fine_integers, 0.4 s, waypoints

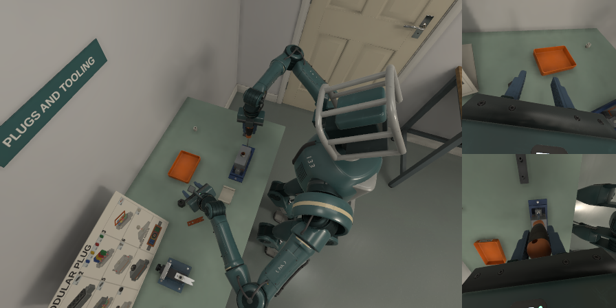R 377 -127 201, -1 0 -100, -99 -12 1, 33. L 534 196 123, 71 -41 -57, -49 -87 1, 50. Base. Camera 257 521 1096, 15 -48 -86, -94 -33 2
37735,-12686,20113,23416,-20779,-130,3283,53440,19557,12293,25045,-6443,13048,5032,0,0,0

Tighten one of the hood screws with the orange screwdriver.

37758,-12712,20963,24960,-18859,-17,0,53484,19535,12273,25051,-6444,13040,5062,0,18,5
